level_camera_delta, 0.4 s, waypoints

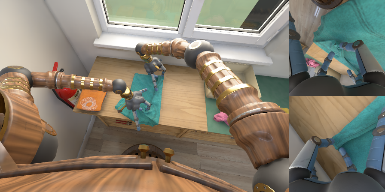R 120 830 627, 48 87 -8, -86 49 14, 30, tips 0 -25 179, 145 0 159, 0 25 179, -146 0 157. L -2 826 339, 46 88 -8, -87 47 14, 30, tips 0 25 179, 146 0 157, 0 -25 179, -146 0 158. Base. Camera 1709, 0 88 47, 100 0 0

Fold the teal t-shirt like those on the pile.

R484511502509501554501t500499500i501500499m500500500r500500500 L480510503509500551501t500500500i500500500m500500500r500500500
